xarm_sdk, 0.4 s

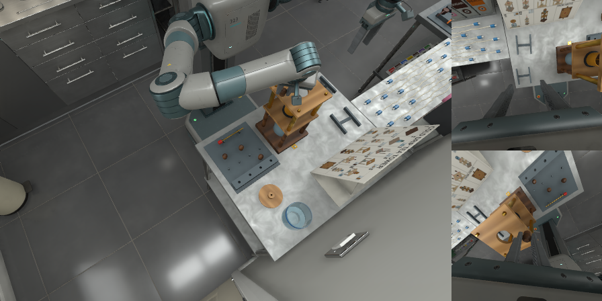R 484 -88 1179, -25 24 -94, -70 -71 0, 23. L 472 309 1165, 0 0 -100, 0 -100 0, 73. Base. Camera 805 -567 1901, -31 23 -92, 56 83 2
right.set_servo_cartesian([484.3, -88.5, 1179.0, 179.8, 20.0, -44.7])
right.set_gripper_position(155)
left.set_servo_cartesian([472.2, 309.2, 1165.2, -179.9, 0.1, 0.0])
left.set_gripper_position(486)
base.move(0.0, 0.0, 0.0)

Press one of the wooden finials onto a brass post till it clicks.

right.set_servo_cartesian([534.8, 15.6, 1194.0, 180.1, 19.9, -44.7])
right.set_gripper_position(92)
left.set_servo_cartesian([472.4, 310.4, 1164.7, -179.9, 0.1, 0.1])
